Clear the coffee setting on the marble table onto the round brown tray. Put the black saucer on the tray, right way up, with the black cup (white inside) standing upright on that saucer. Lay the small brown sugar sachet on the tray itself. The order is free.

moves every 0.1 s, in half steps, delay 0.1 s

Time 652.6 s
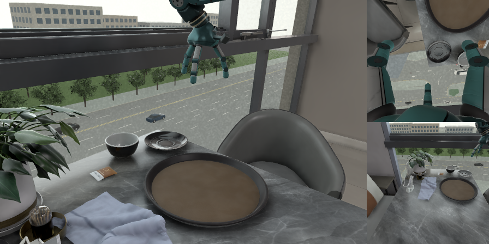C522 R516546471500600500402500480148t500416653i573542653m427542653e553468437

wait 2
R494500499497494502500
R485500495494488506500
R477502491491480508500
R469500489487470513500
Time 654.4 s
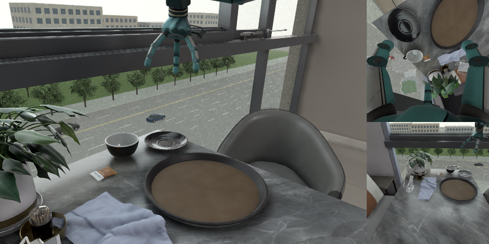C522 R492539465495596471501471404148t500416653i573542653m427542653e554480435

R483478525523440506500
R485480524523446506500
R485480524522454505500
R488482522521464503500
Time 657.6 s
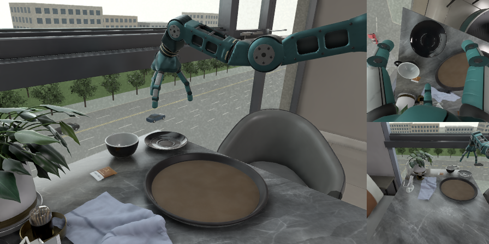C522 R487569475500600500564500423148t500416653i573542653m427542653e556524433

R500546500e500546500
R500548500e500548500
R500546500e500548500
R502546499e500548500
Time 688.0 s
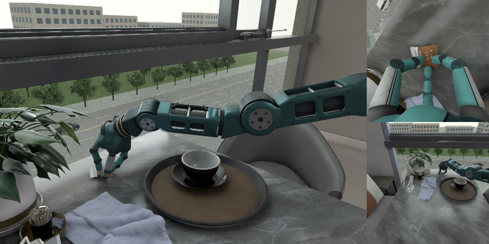C522 R447609422466594511589535473018t500483652i515509652m485509653e547555404

Rt500505500i497498501m505497500
R500504500t500505500i497498501m505497500
Rt500505500i496498500m505497499
R500506500t500505500i495497500m506497499
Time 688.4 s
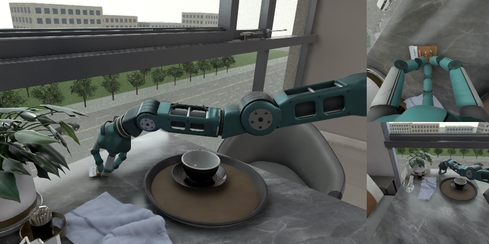C522 R447609422466594511589535473008t500488653i511507652m490506653e547555404

R500508500500500500500t500506500m507496499
Rt500502499i496498499m503498498
Rt500507497i493496496m508495496
R501510502t500510495i488493494m512493493
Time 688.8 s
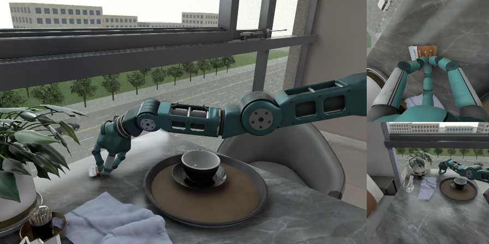C522 R446609421466593511589536473004t500491654i510506654m491505655e547555404

Rt500512494i486492492m515491491
hold
R501506502
R501498502
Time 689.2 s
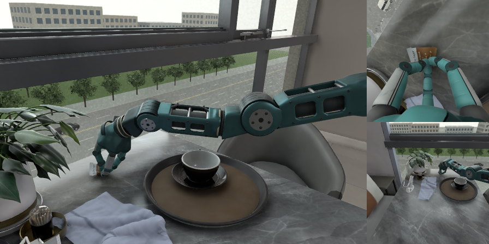C522 R447609422466593511589536473000t500497651i508505653m492505654e547555404

R500484500
R500458500
R502434499
R518430491500504500500
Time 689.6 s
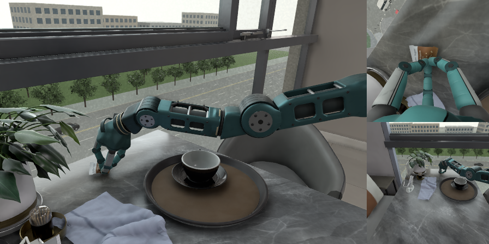C522 R446605422466593511589535472000t500496652i507504653m493504653e548556404

R536438479499508498500
R558462465499512498500
R571484459499516498500
R563500464498514497500
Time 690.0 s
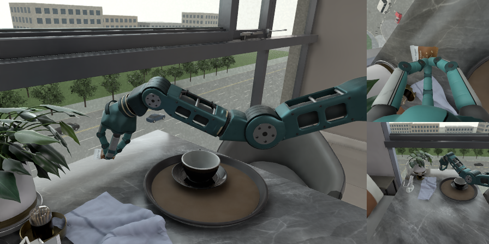C522 R453593418467594512588535468000t500495652i507504653m493504653e551565401

R541500476498510497500
R520502490
hold
hold
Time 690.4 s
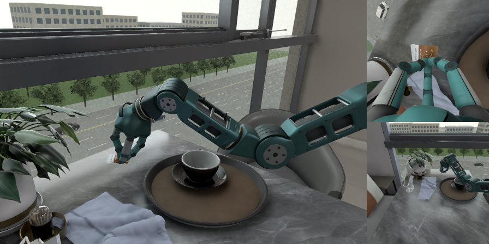C522 R463593413469594513586534461000t500494652i506504652m494504653e556573397

hold
hold
R510500493500502500500
R523500485500506500500
